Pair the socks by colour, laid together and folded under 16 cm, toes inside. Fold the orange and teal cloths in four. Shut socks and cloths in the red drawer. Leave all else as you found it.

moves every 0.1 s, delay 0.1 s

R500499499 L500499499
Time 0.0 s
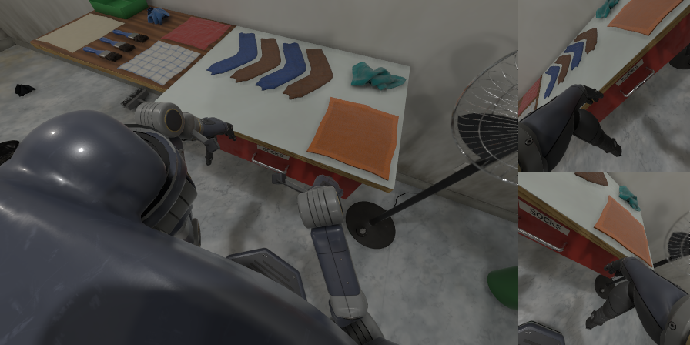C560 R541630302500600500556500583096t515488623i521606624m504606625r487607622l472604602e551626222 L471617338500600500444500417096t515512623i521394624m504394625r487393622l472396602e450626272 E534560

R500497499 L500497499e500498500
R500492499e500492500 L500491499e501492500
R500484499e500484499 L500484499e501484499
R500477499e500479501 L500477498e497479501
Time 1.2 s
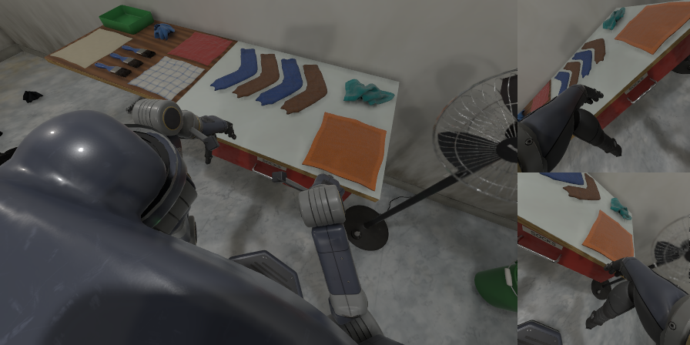C560 R541629302500600500556500583096t515488623i521606624m504606625r487607622l472604602e551627224 L471615338500600500444500417096t515512623i521394624m504394625r487393622l472396602e447626274 E534560

hold
hold
hold
L500498499
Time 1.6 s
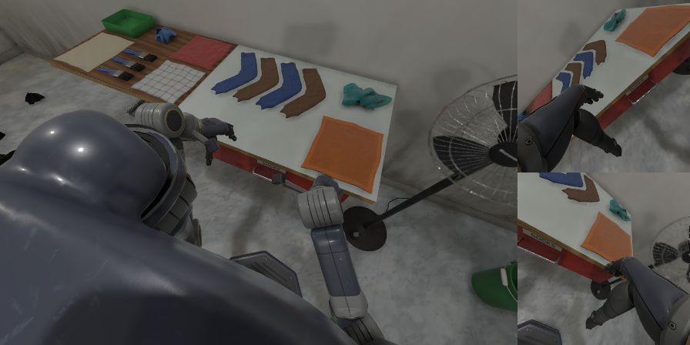C560 R541630302500600500556500583096t515488623i521606624m504606625r487607622l472604602e551626222 L470617338500600500444500417096t515512623i521394624m504394625r487393622l472396602e451626272 E534560

hold
R500499499
B505503506
B514509516
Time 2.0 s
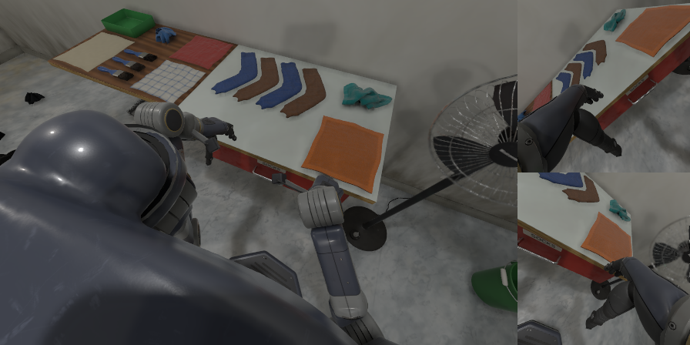C560 R541630302500600500556500583096t515488623i521606624m504606625r487607622l472604602e551626222 L471616338500600500444500417096t515512623i521394624m504394625r487393622l472396602e450626272 E534560

B524517527
B533523537
B540529545
B545533552
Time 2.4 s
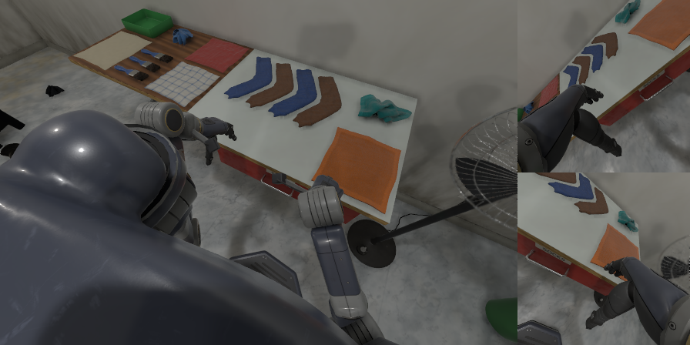C560 R541630302500600500556500583096t515488623i521606624m504606625r487607622l472604602e551626219 L471616338500600500444500417096t515512623i521394624m504394625r487393622l472396602e451626271 E534560

B549537557
B552538561
B552539562
B551538560
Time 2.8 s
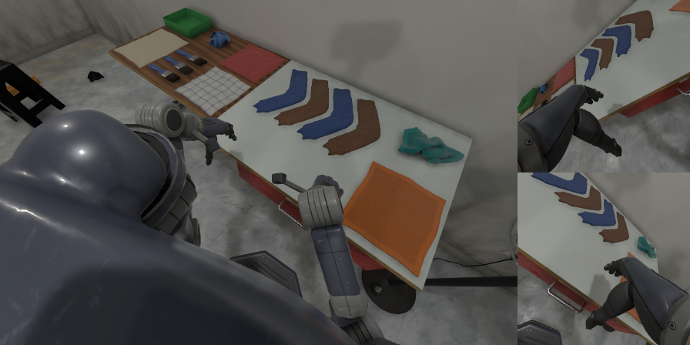C560 R541630302500600500556500583096t515488623i521606624m504606625r487607622l472604602e550626217 L471616338500600500444500417096t515512623i521394624m504394625r487393622l472396602e451626270 E534560

B548536556
B544532551
B537527544
B530521535
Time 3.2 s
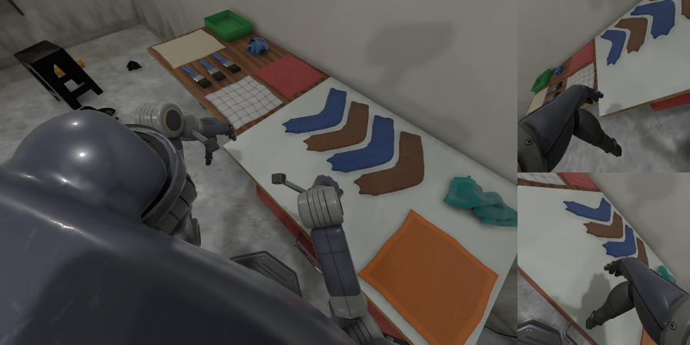C560 R541630301500600500556500583096t515488623i521606624m504606625r487607622l472604602e551626218 L470617337500600500444500417096t515512623i521394624m504394625r487393622l472396602e451625269 E534560

B521515525
B512508514
B506503504
B510503499
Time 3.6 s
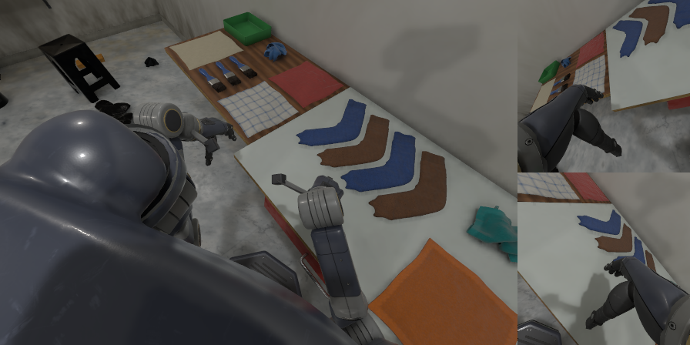C560 R541630301500600500556500583096t515488623i521606624m504606625r487607622l472604602e551626220 L471617337500600500444500417096t515512623i521394624m504394625r487393622l472396602e450625270 E534560

B521506499
B533511500
B543515500
B551518500
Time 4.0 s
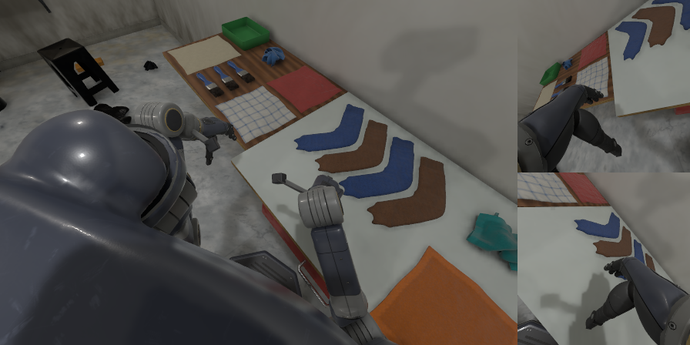C560 R541630302500600500556500583096t515488623i521606624m504606625r487607622l472604602e550626222 L471616338500600500444500417096t515512623i521394624m504394625r487393622l472396602e450626271 E534560

B556519500
B557519500
B556519500
B554518500
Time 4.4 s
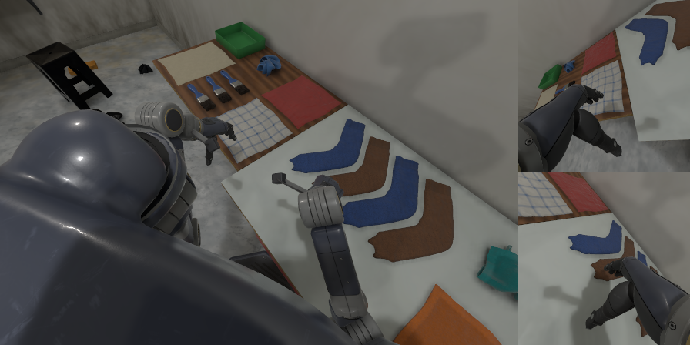C560 R541630302500600500556500583096t515488623i521606624m504606625r487607622l472604602e550626219 L471617338500600500444500417096t515512623i521394624m504394625r487393622l472396602e449625269 E534560

B549516500
B541514500
B531511500
B520507499
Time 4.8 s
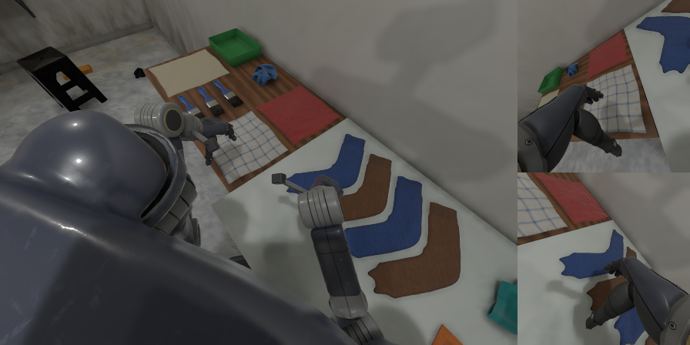C560 R541630301500600500556500583096t515488623i521606624m504606625r487607622l472604602e550626219 L470617337500600499444499417096t515512623i521394624m504394625r487393622l472396602e449625269 E534560

B509503500
hold
hold
hold
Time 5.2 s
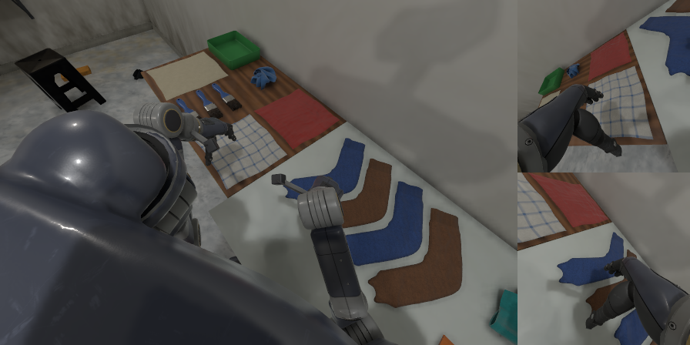C560 R541630301500600500556500583096t515488623i521606624m504606625r487607622l472604602e551626222 L470616337500600500444500417096t515512623i521394624m504394625r487393622l472396602e450626272 E534560

hold
hold
hold
hold
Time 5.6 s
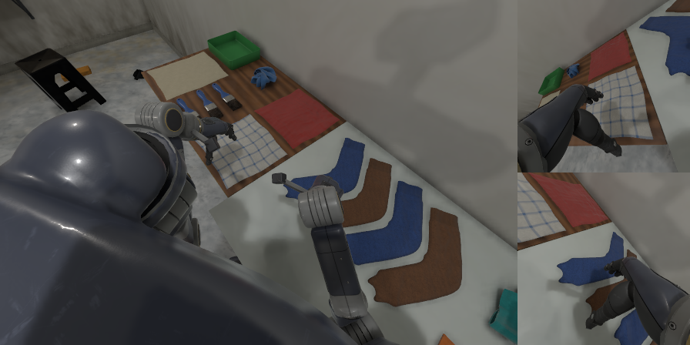C560 R541630302500600500556500583096t515488623i521606624m504606625r487607622l472604602e551626222 L471617338500600500444500417096t515512623i521394624m504394625r487393622l472396602e450625272 E534560

hold
E494500
E473498
E441497
